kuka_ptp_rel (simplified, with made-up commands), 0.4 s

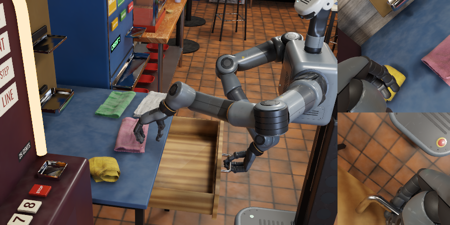R joints 81 0 -117 106 -144 84 143, 313 20 666, 96 0 -28, -28 0 -96, 0, tips 15 41 122, 24 49 123, 6 48 122, -12 46 121. L joints 67 81 -76 118 53 -56 68, 615 247 902, 1 1 -100, -100 -3 -1, 40, tips 17 -18 124, 26 -75 124, 6 -75 125, -15 -75 121. Torso joints 573. Base. Camera 401 1498 1705, 10 -87 -48, -99 -14 3

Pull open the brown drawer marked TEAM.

R: PTP_REL {A1 0.00, A2 0.05, A3 -0.01, A4 -0.07, A5 0.01, A6 -0.13, A7 -0.08}
R: SET_thumb({thumb_x -5.9, thumb_y -29.5, thumb_z 14.1})
R: SET_index({index_x 1.0, index_y 16.1, index_z 8.0})
R: SET_middle({middle_x 0.0, middle_y 7.0, middle_z 3.2})
R: SET_ring({ring_x 0.1, ring_y 4.6, ring_z 1.5})
L: PTP_REL {A1 0.00, A2 -0.16, A3 -0.04, A4 -0.22, A5 0.04, A6 0.03, A7 -0.09}
